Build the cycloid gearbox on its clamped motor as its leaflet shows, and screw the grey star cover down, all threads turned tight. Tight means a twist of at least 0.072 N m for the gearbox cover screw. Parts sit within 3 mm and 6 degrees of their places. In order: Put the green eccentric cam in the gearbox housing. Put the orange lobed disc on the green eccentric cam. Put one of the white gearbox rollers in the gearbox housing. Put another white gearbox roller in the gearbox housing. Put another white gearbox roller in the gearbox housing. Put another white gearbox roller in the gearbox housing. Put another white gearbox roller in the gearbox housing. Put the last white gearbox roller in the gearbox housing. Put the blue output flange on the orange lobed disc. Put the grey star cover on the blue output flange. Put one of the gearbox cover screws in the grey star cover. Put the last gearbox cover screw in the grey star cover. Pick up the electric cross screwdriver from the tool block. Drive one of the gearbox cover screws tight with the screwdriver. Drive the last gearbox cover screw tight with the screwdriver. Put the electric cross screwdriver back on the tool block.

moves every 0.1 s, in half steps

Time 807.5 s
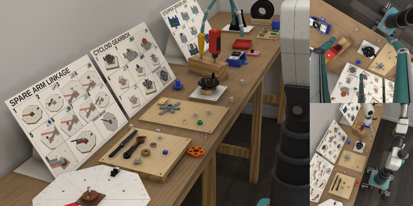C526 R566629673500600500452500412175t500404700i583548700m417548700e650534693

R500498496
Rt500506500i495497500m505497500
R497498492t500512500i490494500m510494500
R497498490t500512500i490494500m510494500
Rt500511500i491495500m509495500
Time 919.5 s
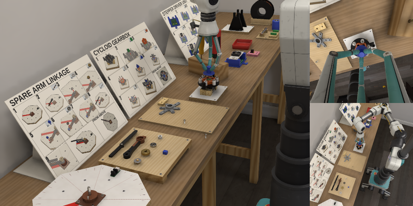C526 R547665659500600500597500526014t500487699i513507699m488507699e617594711

R500518498
R500510496
hold
hold
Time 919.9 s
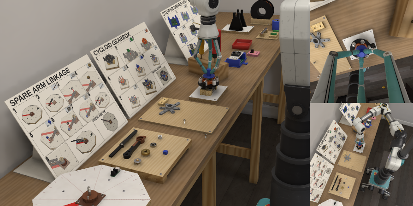C526 R547668659500600500596500526014t500487699i513507699m488507699e617595711

hold
hold
R500502498
R500506498
R500508498
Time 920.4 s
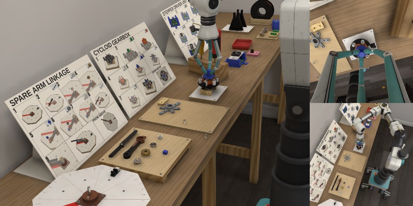C526 R547669659500600500596500526014t500487699i513507699m488507699e617595711

R500510498
R500510496
R500510496
hold
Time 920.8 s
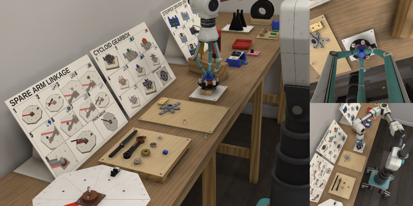C526 R546671659500600500596500526014t500487699i513507699m488507699e617596711

R502502498
hold
hold
hold
R498498494
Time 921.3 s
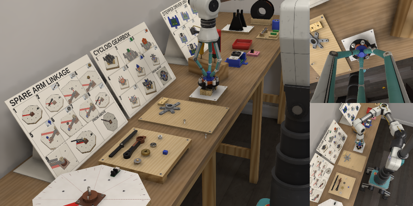C526 R547671659500600500596500526014t500487699i513507699m488507699e618596711

hold
R498498494
hold
R500496496
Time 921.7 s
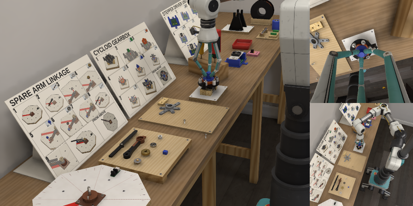C526 R546671658500600500596500526014t500487699i513507699m488507699e617596711

hold
hold
R500498496500516500500
R500498496500528500500
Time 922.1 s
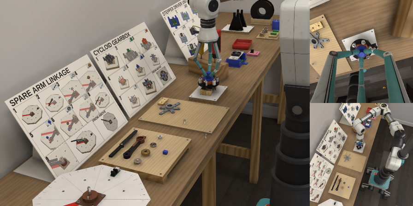C526 R546671658500600500597500525014t500487699i513507699m488507699e617596711

R500498496500528500500
hold
hold
hold
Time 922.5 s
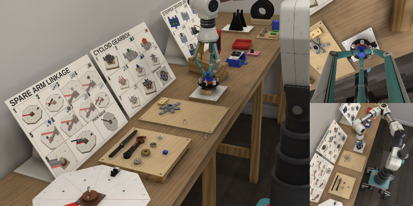C526 R546671658500600500599500513014t500487699i513507699m488507699e617596711

hold
R500498498500492500500
R500498498500484500500
R500498498500478500500e508492503
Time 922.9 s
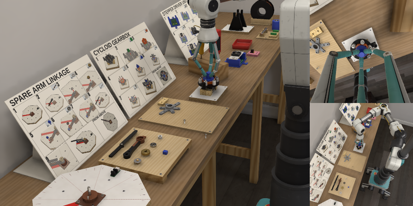C526 R546671658500600500599500516014t500487699i513507699m488507699e617596711

R502498498500478500500
R502498498500484500500
hold
hold
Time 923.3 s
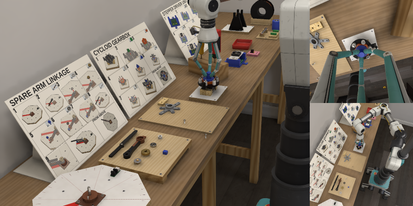C526 R546671658500600500597500526014t500487699i513507699m488507699e617595711

hold
hold
Rt500505499i491495497m509495497
Rt500499500i500500501m500500501
Ri501500500m499501500
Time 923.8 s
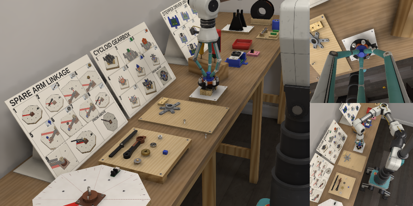C526 R546671658500600499597500526017t500485699i514508700m487507700e617595711

Rt500499500i501501500m499501500
Rt500498499i502501499m499501499
Rt500497500m498501500
Rt500497500i503502500m497502500
hold
Rt500498500m498501500
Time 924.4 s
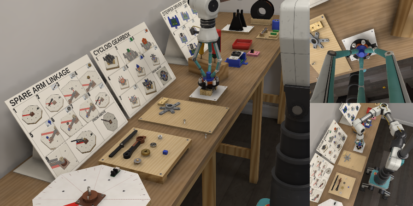C526 R546671658500600499597500526025t500482699i517510699m483510700e617595711

Rt500498501
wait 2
Rt500505500i496498500m504498500
hold
Rt500506500i496498500m504498500
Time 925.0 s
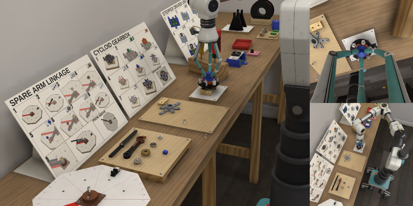C526 R546671658500600499597500526018t500485700i514508700m486508700e617595711

Rt500505500i496497500m504497500
Rt500501500i496497500m504497500
Rt500503499i496498499m504498499
Rt500508497i490494496m510494496
Rt500514495i484491493m516491493
Rt500515494i483490492m517490492
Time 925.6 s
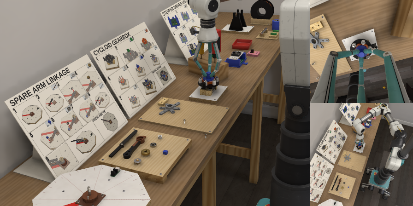C526 R546671658500600499597500526015t500487699i513507700m488507700e617595711

Rt500514495
hold
hold
R500496496502496502500
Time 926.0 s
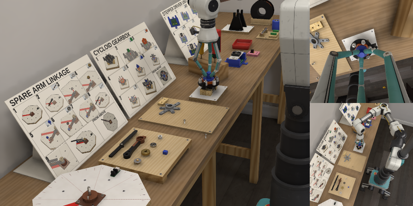C526 R546671658500600499596500526014t500488699i512507699m488507699e617595711

R500496496502494502500
hold
R500498496500498500500
hold
hold
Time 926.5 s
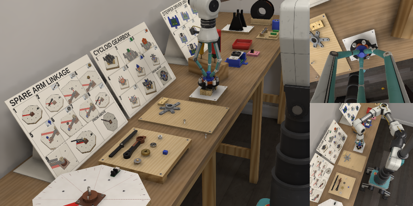C526 R546671658500600500596500529014t500488699i512507699m488507699e617595711

R500498496500492500500
R500498496500484500500
hold
hold
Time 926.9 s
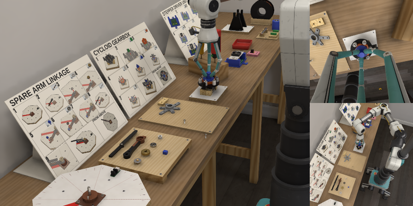C526 R546671658500600500594500534014t500488699i512507699m488507699e617595711

R500496498500496500500
Rt500512496i483491493m517491493
hold
hold
Rt500509497i487493495m513493495
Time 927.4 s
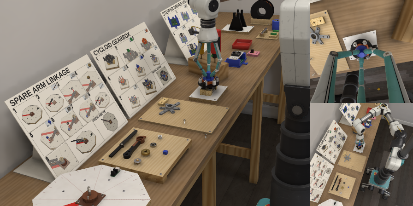C526 R546671658500600500593500536014t500488699i512507699m488507699e617595711

Rt500503499i496497498m505498498
Rt500499500i501500500m499500500
Rt500499500i501501500m499500500
Rt500498500i501501500m498501500
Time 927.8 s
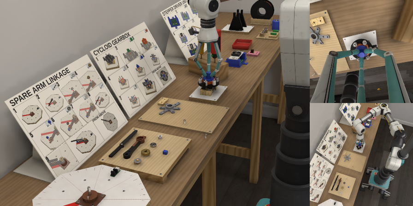C526 R546671658500600500593500536018t500486699i514509699m486508699e617595711

Rt500498500i502501500m498501500
Rt500496500i503502500m497502500
Rt500496500
Rt500496500i502501500m498501500
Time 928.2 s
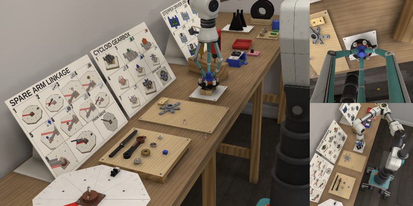C526 R546671658500600500593500536026t500481699i517510699m483510700e617595711

hold
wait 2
R498474496t500497500i503501500m497502500
R493450489t500491500i508504500m492504500
R463444467t500490500i508505500m491505500
